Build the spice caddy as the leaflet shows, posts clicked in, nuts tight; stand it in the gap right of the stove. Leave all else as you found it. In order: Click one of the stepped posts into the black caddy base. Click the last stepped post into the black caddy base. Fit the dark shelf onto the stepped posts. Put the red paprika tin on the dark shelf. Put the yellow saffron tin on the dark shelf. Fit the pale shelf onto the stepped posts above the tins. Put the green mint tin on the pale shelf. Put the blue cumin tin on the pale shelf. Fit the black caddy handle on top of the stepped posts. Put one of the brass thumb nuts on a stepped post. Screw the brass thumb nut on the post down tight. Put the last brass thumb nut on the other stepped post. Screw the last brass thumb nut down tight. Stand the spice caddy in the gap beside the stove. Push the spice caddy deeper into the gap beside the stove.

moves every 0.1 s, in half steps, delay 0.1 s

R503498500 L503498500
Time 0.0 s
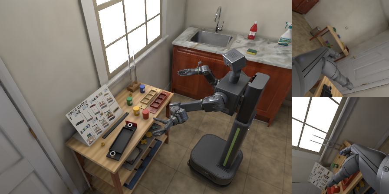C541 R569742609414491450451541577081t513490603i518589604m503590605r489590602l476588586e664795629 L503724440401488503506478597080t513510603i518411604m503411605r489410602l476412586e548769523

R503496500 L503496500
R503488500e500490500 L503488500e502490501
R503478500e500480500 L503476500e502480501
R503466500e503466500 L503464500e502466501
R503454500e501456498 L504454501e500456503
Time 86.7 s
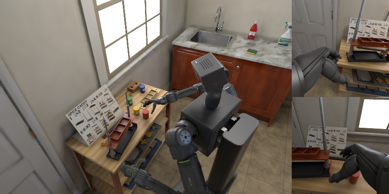C541 R494757511444574463431482570072t513497605i518581606m503582605r489582602l477583589e607713522 L466768401507571570599500490059t512495605i518423606m503423605r490423602l478425592e551733330

R515570612480518493500
R503574606480518493500
R494578597483518493500
R488570575489514495500
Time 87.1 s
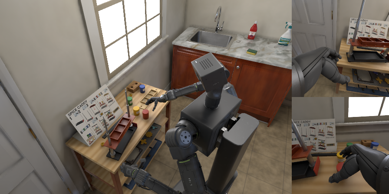C541 R497769530443571459437494578072t513497605i518581606m503582605r489582602l477583589e605711523 L466768402507571570599500490059t512495605i518423606m503423605r490423602l478425592e551733330

R485556551494508495500
R488534526498504496500
hold
R499504504
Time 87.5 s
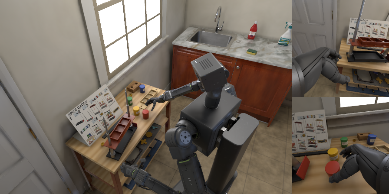C541 R494779540442570458442500581072t513497605i518581606m503582605r489582602l477583589e595710523 L466768402507571570599500490059t512495605i518423606m503423605r490423602l478425592e551733330

hold
hold
hold
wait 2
R500500497
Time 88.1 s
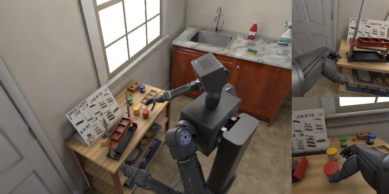C541 R494780541443571459442500582072t513497605i518581606m503582605r489582602l477583589e594710523 L466768401507571570599500490059t512495605i518423606m503423605r490423602l478425592e551733330

hold
R500500497
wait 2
R493514493
R485530487502500501500
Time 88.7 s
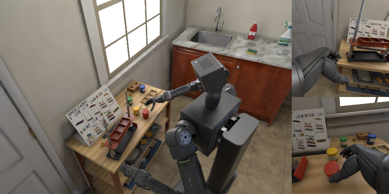C541 R494780540443571459442500582072t513497605i518581606m503582605r489582602l477583589e594711523 L466768401507571570599500490059t512495605i518423606m503423605r490423602l478425592e551733330

R476542482
R474546481
R477544484
R483536485
